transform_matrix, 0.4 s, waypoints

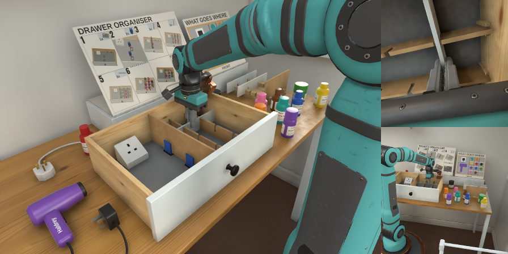R 584 85 55, 0 0 -100, 88 47 0, 5. Base. Camera -120 281 500, 82 -22 -53, -29 -96 -4
matrix: -0.469 0.883 0.000 0.584 0.883 0.469 0.000 0.085 0.000 0.000 -1.000 0.055; gripper: 0.005
base: 0.000 0.000 0.000

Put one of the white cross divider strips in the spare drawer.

matrix: -0.461 0.887 0.001 0.583 0.887 0.461 0.002 0.084 0.001 0.002 -1.000 0.053; gripper: 0.025
